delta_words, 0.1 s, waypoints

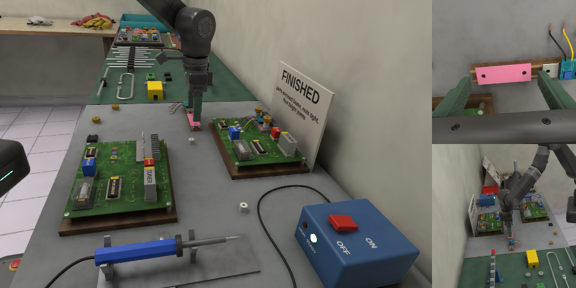R -41 318 723, 0 100 0, -23 0 97, 87. Base. Camera 361, 3 51 86, 100 -7 0

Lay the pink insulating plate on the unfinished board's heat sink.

R down 19 tipaway 0 B500501500
